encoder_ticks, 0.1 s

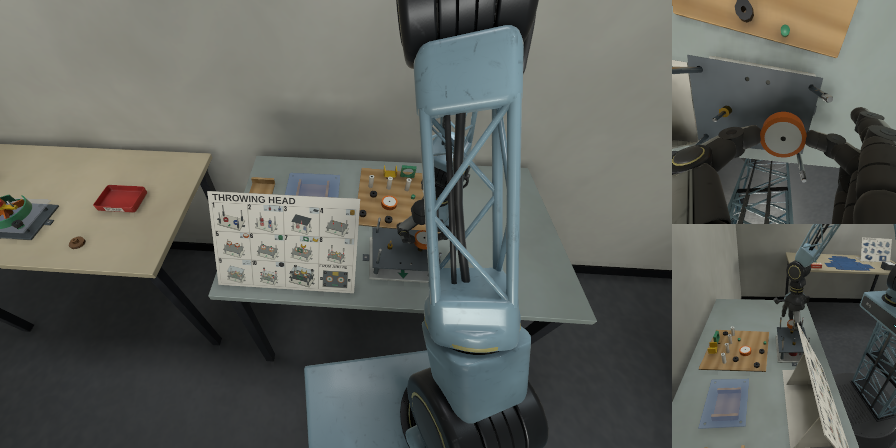R joints -12 31 -31 130 33 26 49, 526 -134 945, -1 -3 -100, -8 -100 3, 52, tips 0 -40 165, 30 96 176, 0 36 164, -30 102 174. Torso joints 569. Base. Camera 15 194 1713, 61 -7 -79, -12 -99 0
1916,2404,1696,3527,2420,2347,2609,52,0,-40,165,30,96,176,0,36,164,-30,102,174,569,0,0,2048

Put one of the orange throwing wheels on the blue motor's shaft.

1921,2406,1701,3527,2423,2344,2604,37,0,-31,163,30,95,176,0,24,161,-30,108,170,569,0,0,2048
